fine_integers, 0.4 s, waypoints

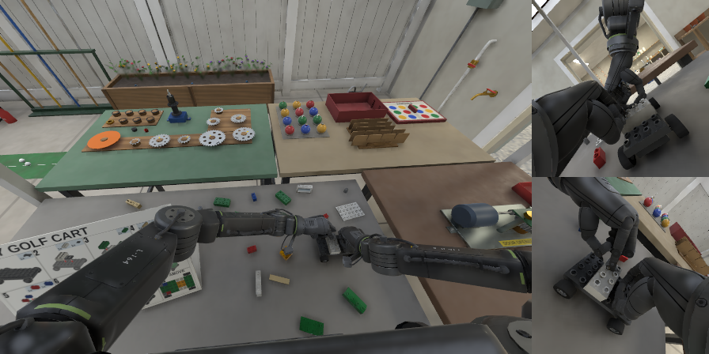R 357 -283 800, 0 1 -100, 100 3 0, 0, tips 14 34 90, 16 42 91, 6 38 51, -9 37 45, -19 36 41. L 379 -243 816, -9 -63 -77, 0 77 -64, 0, tips 18 -37 67, 14 -43 105, 5 -37 63, -8 -34 56, -19 -32 50. Base. Head -4 49. Camera 130 -7 1432, 66 -5 -75, -7 -100 0
35659,-28336,79953,-21847,-22484,-73,0,1445,3386,8985,1633,4174,9059,586,3848,5086,-894,3689,4549,-1891,3585,4108,37912,-24329,81649,-520,-28738,10340,0,1795,-3730,6727,1398,-4295,10533,488,-3677,6266,-847,-3373,5588,-1893,-3226,4990,0,0,0,-742,8522

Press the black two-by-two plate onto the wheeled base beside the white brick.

36581,-28348,80203,-21870,-22488,-41,0,1448,3495,8972,1638,4063,9043,586,3662,5596,-893,3564,4955,-1775,3455,4529,37840,-24348,81273,-511,-28761,10281,0,1852,-3785,6802,1405,-4245,10419,492,-3643,6272,-837,-3385,5603,-1850,-3229,5041,-4,20,1,-742,8521
